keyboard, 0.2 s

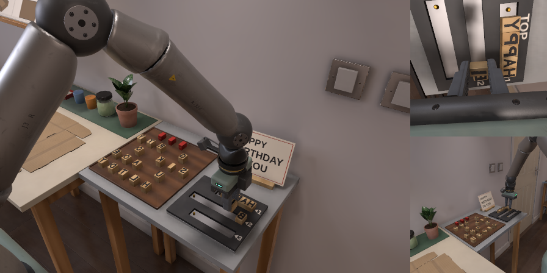R 76 580 572, 4 100 6, 58 -7 81, 25. Base. Camera 645, 1 56 83, 100 -2 0

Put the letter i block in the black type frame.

> d6 f4 s1 x25
